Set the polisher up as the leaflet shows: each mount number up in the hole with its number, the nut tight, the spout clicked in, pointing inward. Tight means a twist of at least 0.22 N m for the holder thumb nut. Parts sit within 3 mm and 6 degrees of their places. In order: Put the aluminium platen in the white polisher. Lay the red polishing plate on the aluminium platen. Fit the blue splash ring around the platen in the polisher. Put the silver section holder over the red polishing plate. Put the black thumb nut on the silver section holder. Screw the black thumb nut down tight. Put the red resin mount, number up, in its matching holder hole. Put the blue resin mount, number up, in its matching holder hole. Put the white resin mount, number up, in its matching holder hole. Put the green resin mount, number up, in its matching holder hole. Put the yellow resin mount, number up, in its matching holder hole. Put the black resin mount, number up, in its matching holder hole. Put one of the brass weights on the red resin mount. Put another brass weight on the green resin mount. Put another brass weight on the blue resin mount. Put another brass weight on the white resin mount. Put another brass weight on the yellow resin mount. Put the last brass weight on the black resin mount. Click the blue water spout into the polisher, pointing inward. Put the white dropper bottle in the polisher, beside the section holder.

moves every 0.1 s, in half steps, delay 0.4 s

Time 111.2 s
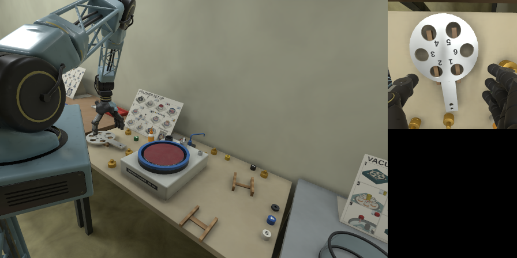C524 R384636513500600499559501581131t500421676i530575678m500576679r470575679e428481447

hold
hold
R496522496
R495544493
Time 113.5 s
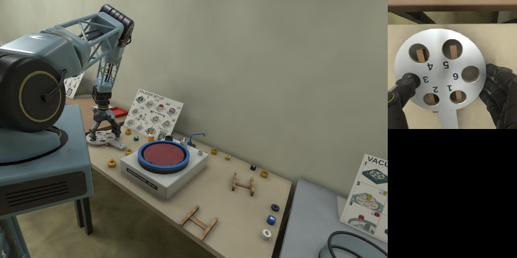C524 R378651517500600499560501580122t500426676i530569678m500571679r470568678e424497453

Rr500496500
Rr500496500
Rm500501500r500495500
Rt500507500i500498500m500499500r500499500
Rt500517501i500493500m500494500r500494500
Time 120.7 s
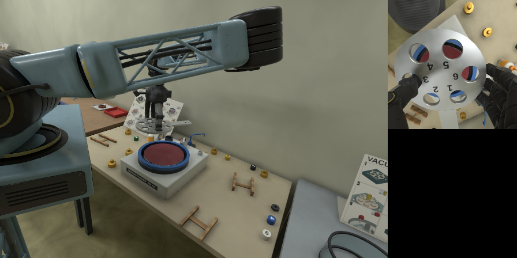C524 R467590457500600500465500594116t500430676i530567678m500569678r470560678e535495367

R503506510504502496500e496490504
R505510513504502496500e491480507
R506510515507502495500e489474507
R510512519507504495500e487470511
R510512519509504495500e485468510
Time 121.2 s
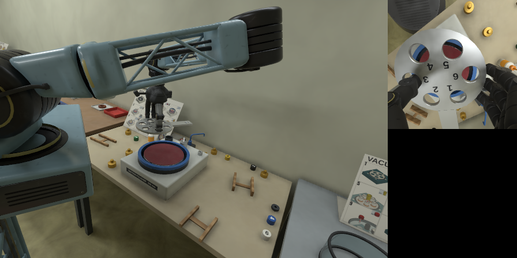C524 R467591457501600500466500594116t500430676i530567678m500569678r470560678e535495368

R510512521509502495500e483462510
R510510521509500493500e478458514
R510508521509500493500e476454514
R508506521511500493500e474452513
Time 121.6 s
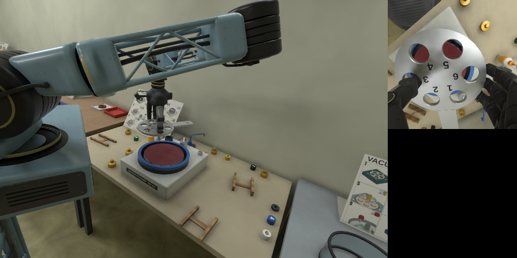C524 R469594461503600504468497595116t500430676i530567678m500569678r470560678e533491369

R508504519511500495500e471448511
R508502517511498495500e466444512
R508500517511498493500e462442514
R504498515511498493500e460442516
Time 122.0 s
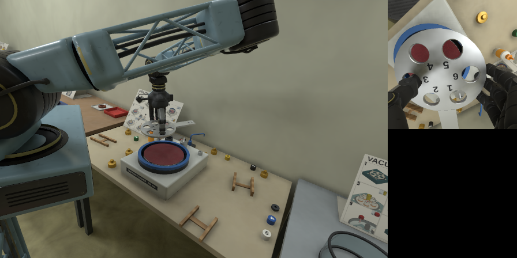C524 R471597466508599511469492595116t500430676i530567678m500569678r470560678e528482373

R505498513509496493500e458442516
R505496511509496493500e454440515
R503496508509494495500e450438515
R501494506511494495500e446438512
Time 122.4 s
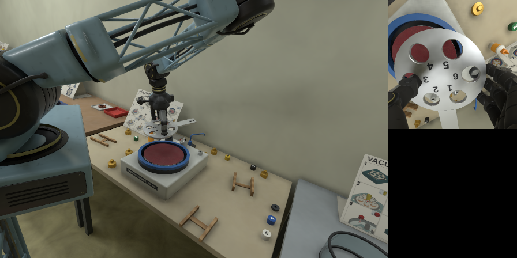C524 R473598469511598517467487594116t500430676i530567678m500569678r470560678e523474375

R501492506511494495500e444440514
R500492504511494493500e442442514
R498492502509494493500e438444515
R498490500509492495500e436446513
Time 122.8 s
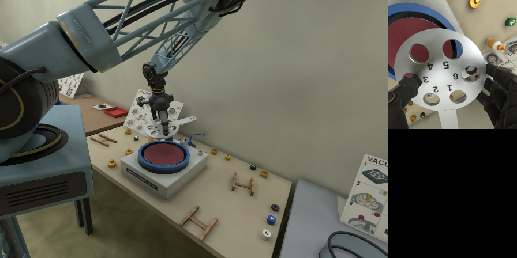C524 R473598472514596524464482592116t500430676i530567678m500569678r470560678e514463378

R498488500511492495500e436446511
R498488496511492495500e436450511
R497490492511492495500e439458509
R497488492509492495500e449466504
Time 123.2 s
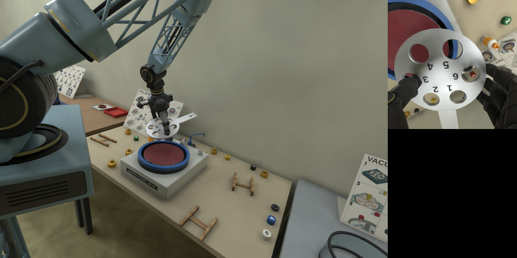C524 R473598473516594531460477589116t500430676i530567678m500569678r470560678e503451381

R495490489509494495500e462474502
R497490490507494495500e472480499
R497492490506494497500e478484498
R499490490506496497500e483486494
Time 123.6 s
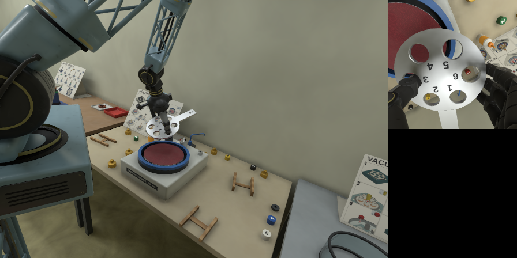C524 R473596473517590539454472584116t500430676i530567678m500569678r470560678e491442383

R497492488506496497500e487488494
R497494488504496496500e490490495
R499492490504496498500e490492495
R499492492504496498500e493492493
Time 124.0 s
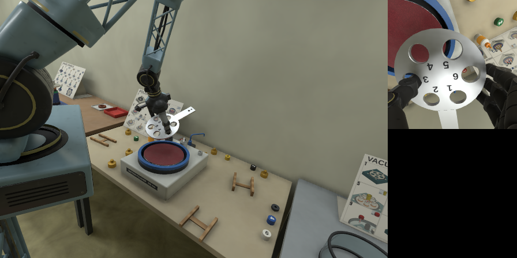C524 R472595472517587545449469580116t500430676i530567678m500569678r470560678e485437382

R499494492e493494493
R499494492502498498500e494496495
R499494494502498498500e494496495
R499494494e496498496
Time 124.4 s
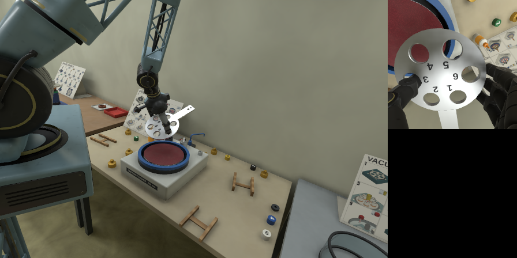C524 R472594470517586548447467578116t500430676i530567678m500569678r470560678e484436381

Re494500499
Re494500501
Re496498502
Re498500500
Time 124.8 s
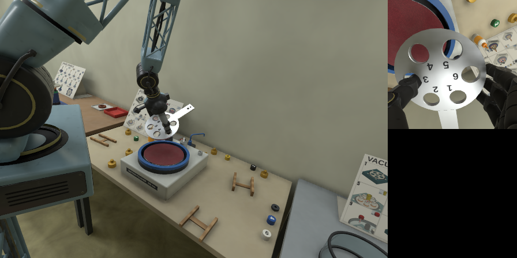C524 R472593469517585550445466576116t500430676i530567678m500569678r470560678e484435380

Re496498500
Re496498502
Re496498502
Re498500502
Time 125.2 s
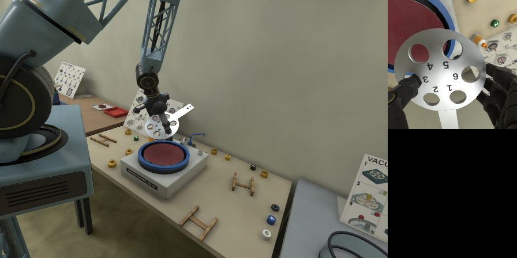C524 R472593468517585551445466576116t500430676i530567678m500569678r470560678e484435380

Re496500500
Re494498499
R498498500e492498503
Re491496505
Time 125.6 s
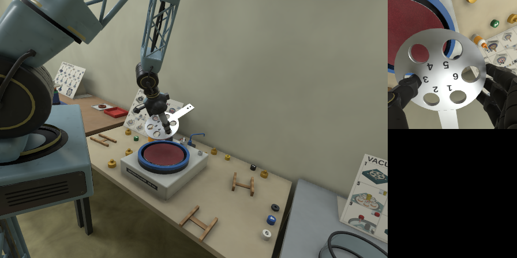C524 R472593468517585551445466576116t500430676i530567678m500569678r470560678e484435380

R498500502500498500500e489496507
R498500502498498500500e485496508
R496500504498498500500e481494510
R493498505498498500500e479494512
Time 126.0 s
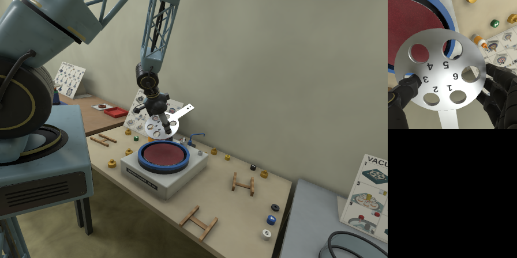C524 R471593468517585551445465576116t500430676i530567678m500569678r470560678e483434380

R493500505496498500500e476494514
R495500506496498500500e474492515
R495500506496498500500e470492517
R493502505496496500500e468492517
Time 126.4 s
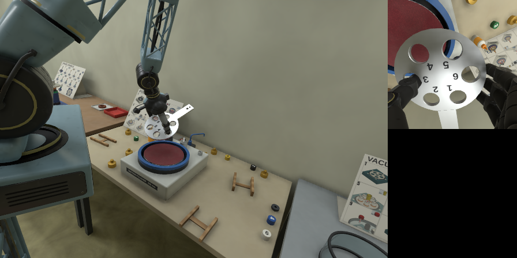C524 R471594469516585550444466576116t500430676i530567678m500569678r470560678e482434382

R493502505496496500500e466492518
R491502505496496502500e464492518
R493502505496498500500e464492520
R494504503494496499500e463494522
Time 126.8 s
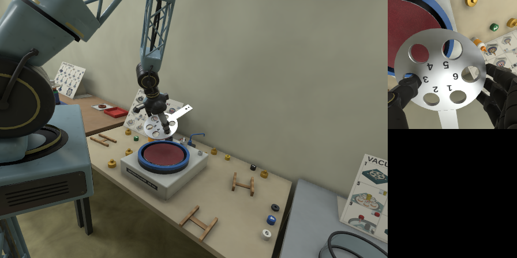C524 R470594470515586548443468575116t500430676i530567678m500569678r470560678e476433385

R493502505494496499500e461494522
R491502505494496501500e459494522
R492504503496496502500e457496521
R494504503494496499500e457496521
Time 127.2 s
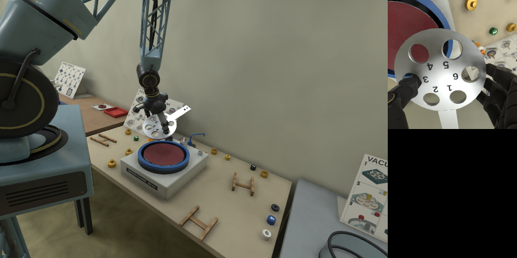C524 R468596472513588546441469575116t500430676i530567678m500569678r470560678e470432389

R494504503494496499500e457498523
R492504503494496499500e455498523
R492506501494496499500e453498523
R492506501492496501500e453500523
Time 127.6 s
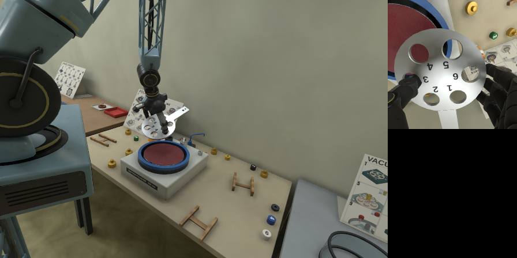C524 R467597473511589543439471574116t500430676i530567678m500569678r470560678e465431392

R492506501492496501500e457502523
R494508499490494499500e457504525
R494512497488494499500e457508527
R494514495488494501500e457508527
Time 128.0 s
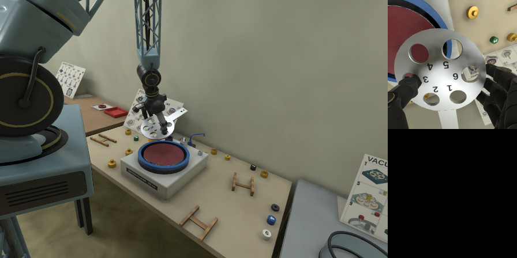C524 R465599473509591540437474573116t500430676i530567678m500569678r470560678e456431398

R495516491486492500500e463512528
R497520488482492500500e471514527
R502520482480492500500e479514526
R509520475476492499500e487514525
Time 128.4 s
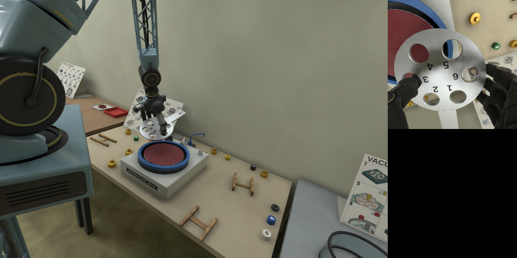C524 R464601473507594535435478573116t500430676i530567678m500569678r470560678e451431401

R517522472476492497500e496516522
R521518472478494498500e506516515
R521512474484496498500e513512507
R521504478488496501500e516508502
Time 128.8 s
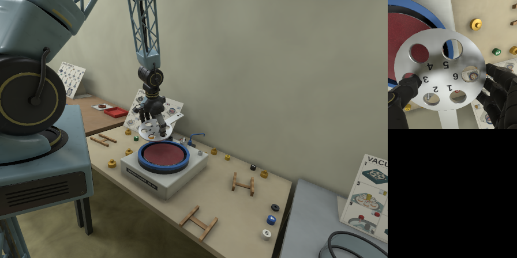C524 R463604472504596528432482571116t500430676i530567678m500569678r470560678e448433405

R523506476486496500500e522508502
R529504477486498500500e526508499
R531500477488498499500e525506497
R528496481490500499500e521504494
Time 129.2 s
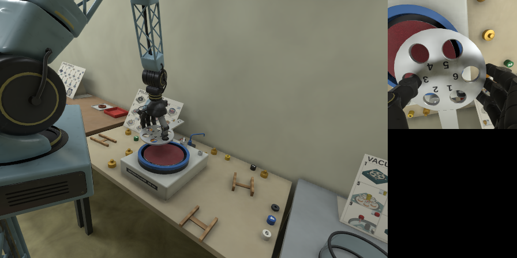C524 R466608467503599516429491570116t500430676i530567678m500569678r470560678e450435407

R522494484492500499500e517502494
R522496486494500499500e515504494
R519496488494498499500e511502495
R515494492
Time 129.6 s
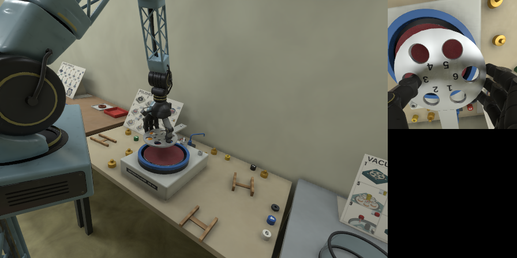C524 R472609462503600507428497569116t500430676i530567678m500569678r470560678e456437407

R509494495
R504496496498500500500
hold
hold
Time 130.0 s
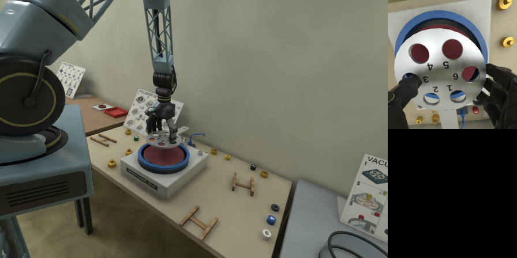C524 R476609460503600502427501569116t500430676i530567678m500569678r470560678e459438406

hold
R500496498
hold
hold
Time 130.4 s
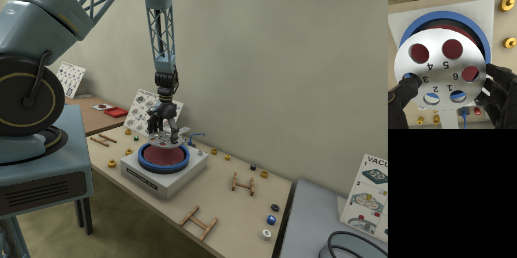C524 R477608459502600501427501568116t500430676i530567678m500569678r470560678e460438405

R500508498500500498500
R500520498
R500532500
R500534500
R500530500
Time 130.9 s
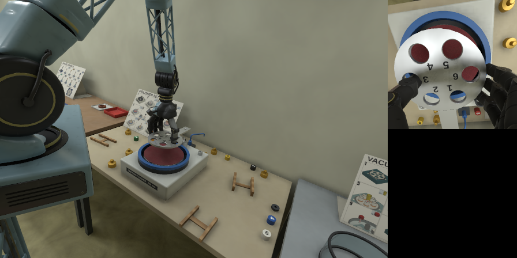C524 R477608459502600501427501568116t500430676i530567678m500569678r470560678e460438405

R500524498502500498500
R500512500
hold
hold
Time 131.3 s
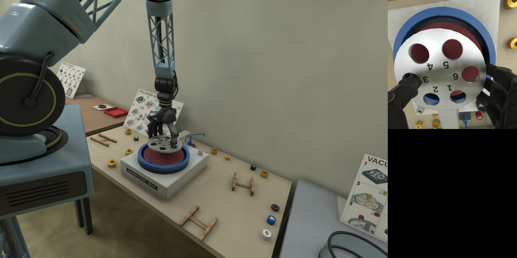C524 R477616459503600501427501568116t500430676i530567678m500569678r470560678e461442411

hold
R498498498
R498500498500500500500
R498502498
R500502498
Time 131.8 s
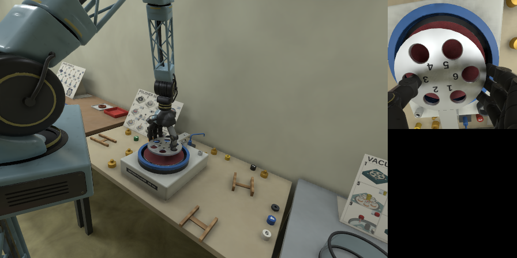C524 R477618459503600502427501569116t500430676i530567678m500569678r470560678e461444412

R500502498
R500502500
R500504500
R502502502
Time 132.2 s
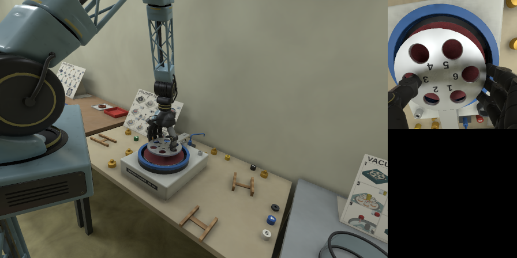C524 R477619459503600501427501569116t500430676i530567678m500569678r470560678e461444412

R502500502
R502498502
R502500502
R500504500
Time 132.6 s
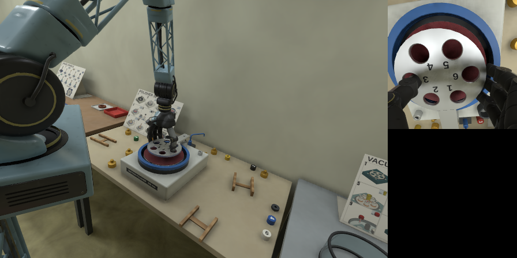C524 R477620459503600501427501569116t500430676i530567678m500569678r470560678e462445413

R500506500
R500508500
hold
hold
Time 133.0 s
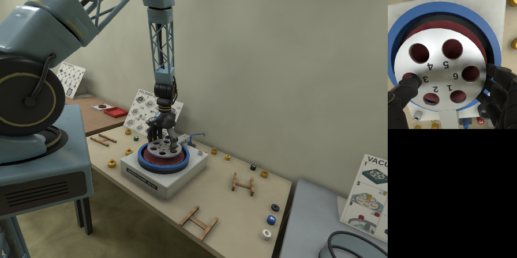C524 R477621459503600501427501569116t500430676i530567678m500569678r470560678e462445413

hold
R500504500
R502510500498498502500
R502514500
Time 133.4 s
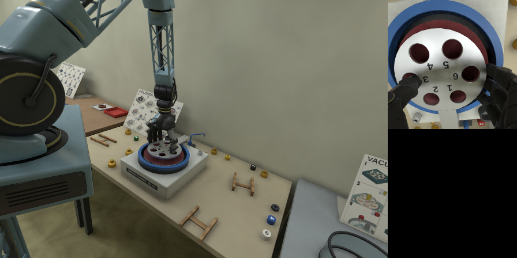C524 R477622459503600502427501569116t500430676i530567678m500569678r470560678e462447415

R504512498
R502506500500498500500
hold
hold
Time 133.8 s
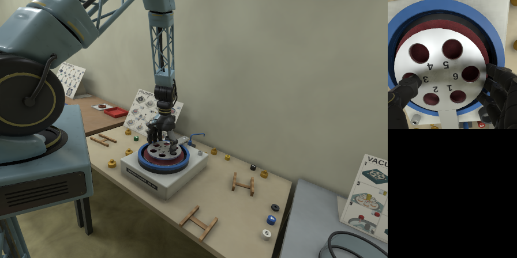C524 R477624459502600501427501568116t500430676i530567678m500569678r470560678e463448415

hold
R500504500t500513501i500492501m500493501r500493500
Rt500501500i500501500m500500501r500500501
R500502500t500499500m500501500r500501500
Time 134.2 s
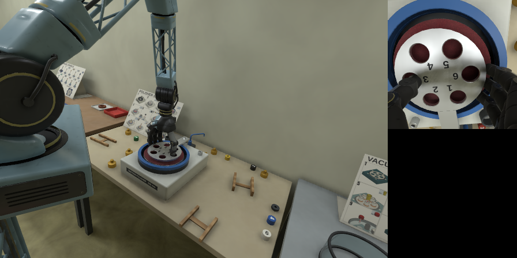C524 R477625459501600501427500568116t500430676i530567678m500569678r470560678e465449415

Ri500501500m500501500
R500502500498500498500t500500501i500501500m500501500r500501500
R500502500t500499500i500502500m500502500r500502500
Rt500496500i500506500m500506500r500506500
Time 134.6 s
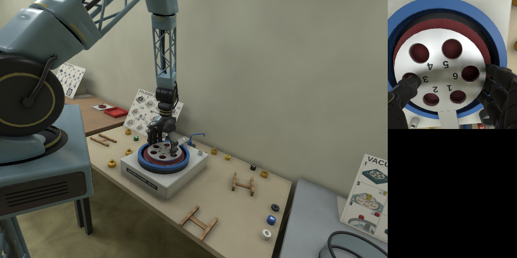C524 R478625459500600501427499568118t500428676i530568678m500569679r470560678e466449415

Rt500495500i500508500m500509500r500513500
Ri500508500m500509499r500516499
Rt500499500i500503500m500502499r500514499
Rt500501500i500499500m500498500r500503500
